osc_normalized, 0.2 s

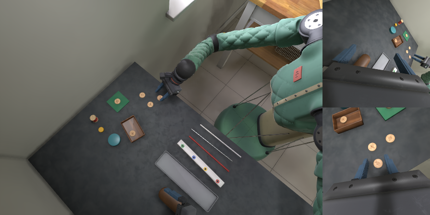R 761 41 47, 55 35 -76, 53 -85 0, 45. L 696 541 194, 67 -33 -66, -12 -93 35, 110. Camera 714 427 978, 3 -32 -95, -100 -9 -1

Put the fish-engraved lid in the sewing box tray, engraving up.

[-0.006, -0.004, -0.060, 0.000, 0.000, 0.001, 0.18, -0.001, 0.002, 0.000, 0.000, 0.000, 0.001, -1.00]
